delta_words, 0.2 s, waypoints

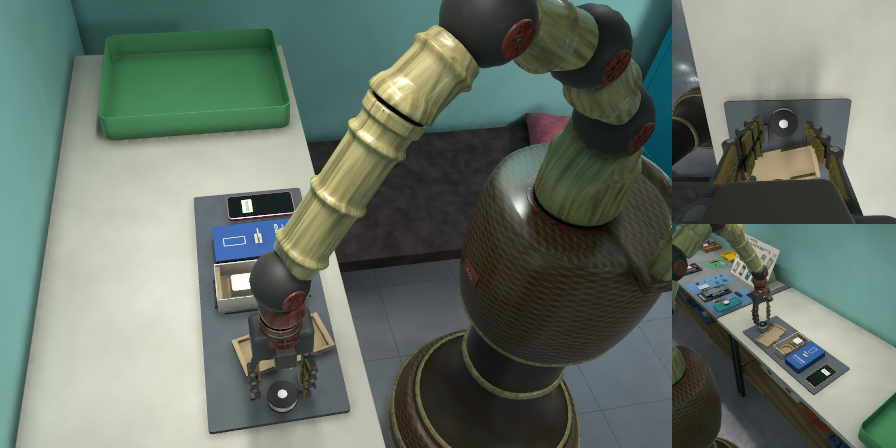R -34 941 524, 0 100 1, -98 0 -22, 66. Camera 1003, 4 72 69, 100 -6 0

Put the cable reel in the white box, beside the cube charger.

R down 6 tipaway 0
